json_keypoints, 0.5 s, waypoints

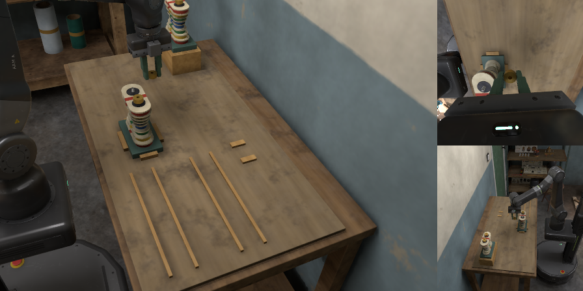R 464 164 181, 1 0 -100, 99 12 1, 26. Camera 250 -843 823, 29 69 -67, 93 -36 4
{"arm": {"points": [462.9, 163.5, 301.1, 440.6, 161.3, 180.9, 486.6, 166.8, 181.2]}}

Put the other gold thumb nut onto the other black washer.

{"arm": {"points": [397.9, 120.6, 323.1, 380.5, 119.9, 203.1, 414.7, 121.9, 203.0]}}
